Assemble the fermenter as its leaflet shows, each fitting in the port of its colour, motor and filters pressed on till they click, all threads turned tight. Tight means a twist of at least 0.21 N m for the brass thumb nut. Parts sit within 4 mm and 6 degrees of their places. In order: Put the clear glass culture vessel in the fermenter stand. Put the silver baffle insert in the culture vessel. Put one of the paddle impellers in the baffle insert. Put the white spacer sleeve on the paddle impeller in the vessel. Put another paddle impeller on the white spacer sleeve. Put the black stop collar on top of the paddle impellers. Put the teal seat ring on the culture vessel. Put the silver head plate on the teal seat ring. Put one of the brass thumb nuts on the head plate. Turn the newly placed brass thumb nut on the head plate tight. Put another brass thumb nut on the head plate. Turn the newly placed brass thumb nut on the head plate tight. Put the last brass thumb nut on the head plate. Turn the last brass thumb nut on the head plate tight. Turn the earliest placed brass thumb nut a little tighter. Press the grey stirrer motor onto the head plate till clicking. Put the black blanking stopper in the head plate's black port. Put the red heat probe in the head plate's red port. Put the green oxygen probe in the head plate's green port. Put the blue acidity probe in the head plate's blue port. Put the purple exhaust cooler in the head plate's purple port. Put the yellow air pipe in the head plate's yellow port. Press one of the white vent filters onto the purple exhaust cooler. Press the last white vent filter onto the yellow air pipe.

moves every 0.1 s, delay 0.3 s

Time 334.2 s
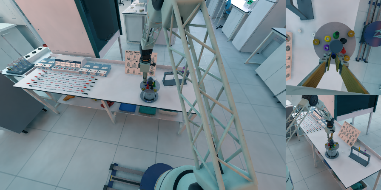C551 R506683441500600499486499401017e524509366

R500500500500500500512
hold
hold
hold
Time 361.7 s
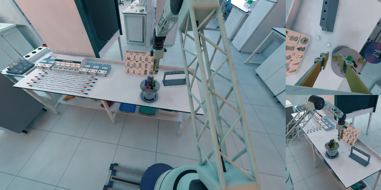C551 R532668467500600499514499401042e542514372

R505528516502519500500
R505531516501518500500
R505539514501516500500
R504546510502512500500
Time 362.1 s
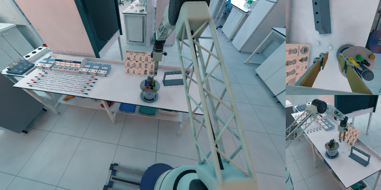C551 R533678474500600499488499401047e543525378

R501552506502507500500
R500554502
R500552500
R500545500
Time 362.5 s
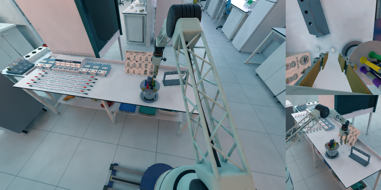C551 R535695479500600498467498406047e544539385

R500533500
R499522499
R499508500
hold
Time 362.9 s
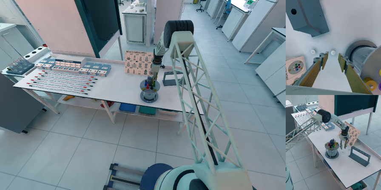C551 R535715480500600498466498406047e543554390

hold
hold
hold
R501505500
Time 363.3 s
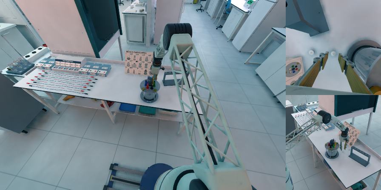C551 R535719479500600500466499406047e543557391

R501510499
R501518499
R500522499501500499500
R500520500
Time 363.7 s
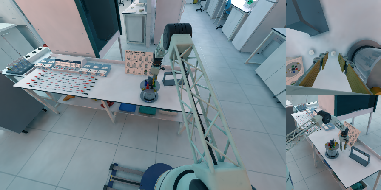C551 R535720480500600500466500406047e543557391

R499514500
R500506500
hold
hold
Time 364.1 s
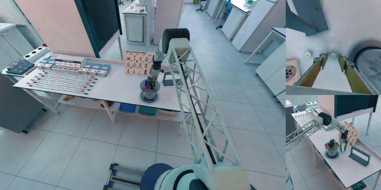C551 R535728479500600500466500406047e543563392

hold
R500501500500500500463
hold
hold
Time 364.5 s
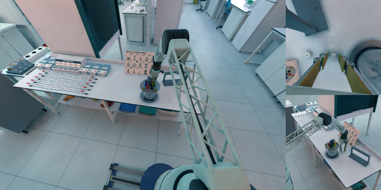C551 R535729479500600501466501406047e542564393

hold
hold
hold
hold
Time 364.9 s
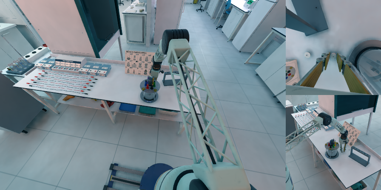C551 R535729479500600501466501406027e542564393

hold
R500493500
R500484500
R500469499
R500459499
R500448498
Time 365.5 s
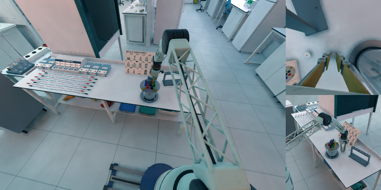C551 R535729479500600501466501406025e542563392

R499444497
R498442495
R497442493498499500500
R496443490
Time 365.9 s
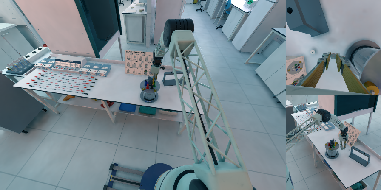C551 R535713479500600502466502406025e543550389

R496444488
R494446483497499500500
R493447478
R490452470498498500500
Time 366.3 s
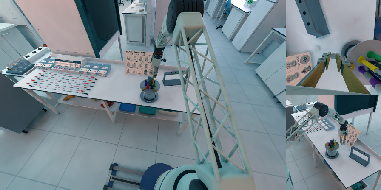C551 R534689476500600503467502406025e543531381

R488457463498498500500
R486465459498497500500
R485472459497497500500
R488485466497498500500
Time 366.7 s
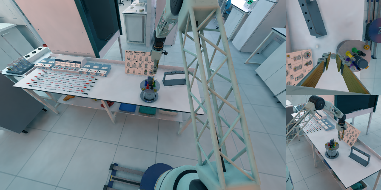C551 R531667467500600502469502405025e542512371

R492497475497499500500
R496508487
R498513495
R499510499
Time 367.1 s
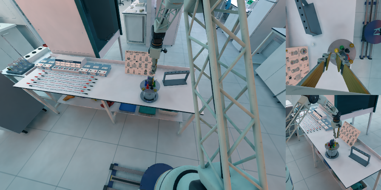C551 R526655451500600503472503404025e539496359

hold
R500499500
hold
hold
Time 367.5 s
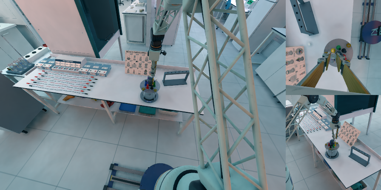C551 R525659447500600500473500404025e538497359

R500502500
R500504501
R500506501501499500500
R500505500
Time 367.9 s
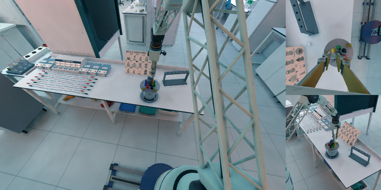C551 R525659447500600500473500404025e538497359

R500505499
R499505500
R499505500
R500505500
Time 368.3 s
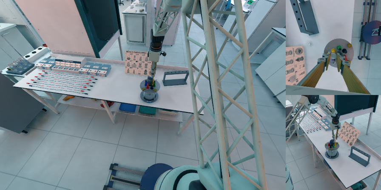C551 R525661447500600501473501404025e538498360

R501505500
R500507500
R500509500
R500511499
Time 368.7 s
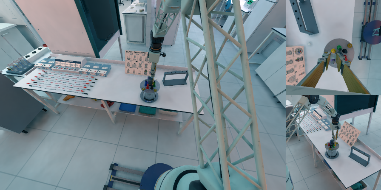C551 R525663447500600501473501404025e538498360

hold
hold
R500501501
hold
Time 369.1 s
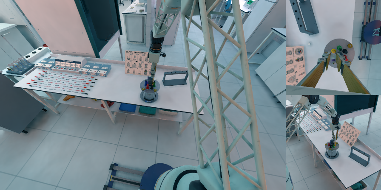C551 R525663448500600501473501404025e538499361

hold
hold
R500500500500500500500
hold
hold
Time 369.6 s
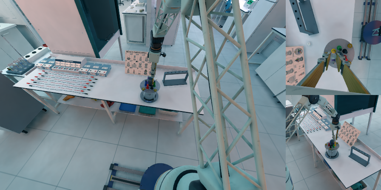C551 R525663448500600501473501404025e538499361

hold
hold
R500500500500500500513
hold
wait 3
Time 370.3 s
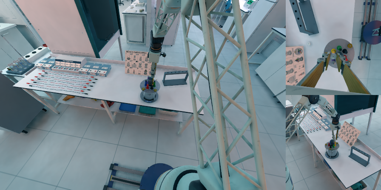C551 R525663448500600501473501404033e538499360

hold
R500499500
R500495499
R500481499
R500467502
R502466509500501500500
R505480517499502500500
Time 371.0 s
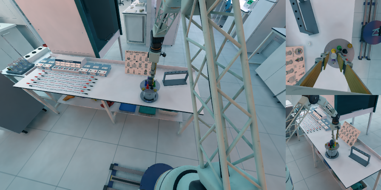C551 R525662447500600501473501404038e538498360

R509502528499503500500
R511519535499504500503
R512533539500504500500
R512540540501504500504
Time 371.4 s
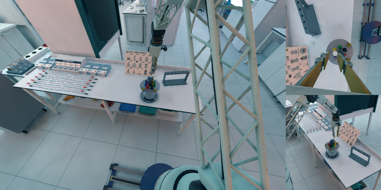C551 R526650451500600501472501404039e539494357

R511543538501504500500
R511544537502504500506
R511546537502504500500
R511546536503503500500
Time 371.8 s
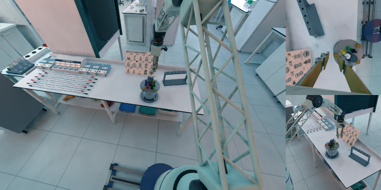C551 R530661466500600499467499406039e541510369

R511547535503503500500
R510547534503504500500
R510547534503504500500
R510548534503503500503
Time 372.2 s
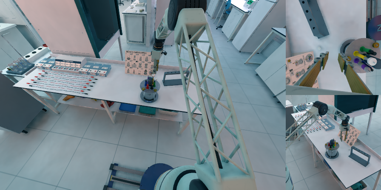C551 R534679481500600498462498408045e543533382

R510548532503503500500
R509547530503503500500
R508544527503503500500
R507543523
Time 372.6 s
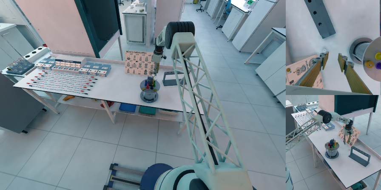C551 R538697495500600497458498410045e546559392

R504536515
R501526507
R500513503
hold
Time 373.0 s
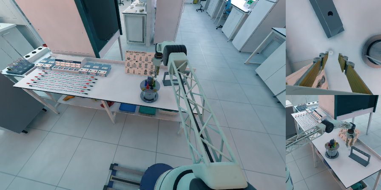C551 R542715505500600497454498411048e548589396

R500501501
hold
hold
hold
